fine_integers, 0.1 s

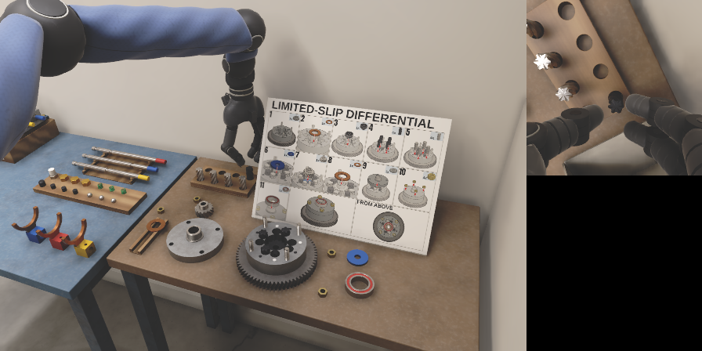R 868 -737 890, 0 0 -100, 39 -92 0, 21, tips 0 -23 177, 15 21 178, -15 21 178. Base. Camera -131 -588 1524, 81 -15 -57, -22 -97 -6
86839,-73695,88951,30780,6174,53,2093,0,-2251,17671,1517,2068,17802,-1517,2116,17786,0,0,0

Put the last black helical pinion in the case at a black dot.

86867,-73782,87070,30787,6154,69,2112,0,-2164,17666,1517,2076,17797,-1517,2124,17781,4,-6,-1
